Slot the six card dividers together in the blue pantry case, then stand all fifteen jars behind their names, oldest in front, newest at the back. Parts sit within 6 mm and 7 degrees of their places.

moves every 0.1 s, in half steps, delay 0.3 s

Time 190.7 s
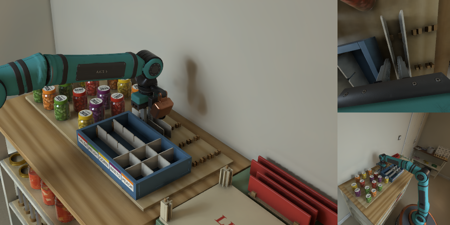C532 R482726596500600500578500562020

hold
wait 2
R498476499
R498450499
R497414495501494498500
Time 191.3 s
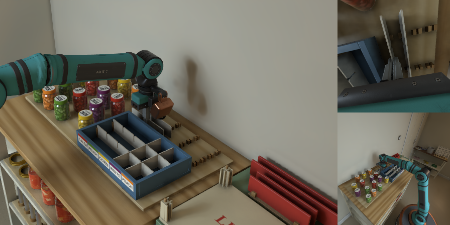C532 R482726596500600500578500562002

R493392487501484498500
R487398471500462500500
R481420455500440500500
R476450444500424500500
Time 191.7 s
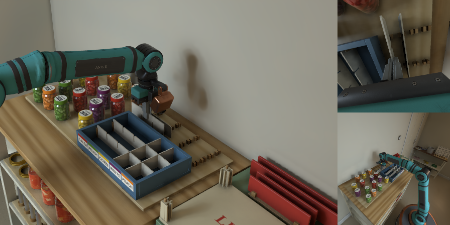C532 R482717596500600500577500564002

R471470437500418500500
R471484435500418500500
R471488434500418500500
R470494434500416500500
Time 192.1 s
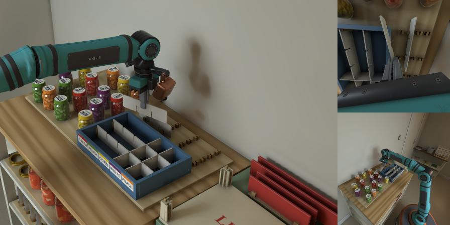C532 R479705589500600500552500585002

R471496435500416500500
R471496435500416500500
R471498434500416500500
R469498433500416500500
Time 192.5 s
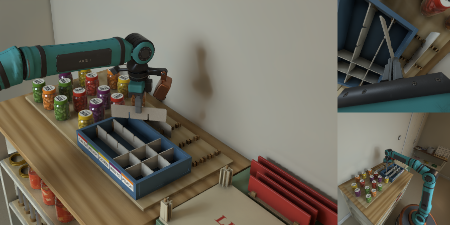C532 R474704579500600500508500600002

R467502429500418500500
R469508432500434500500
R472514439500454500500
R480512457500474500500
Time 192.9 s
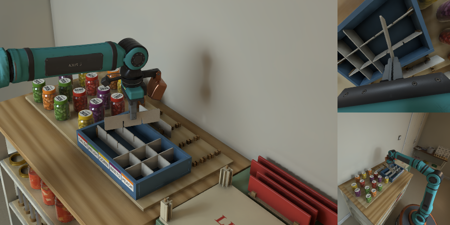C532 R470704568500600500461500592002

hold
hold
hold
hold
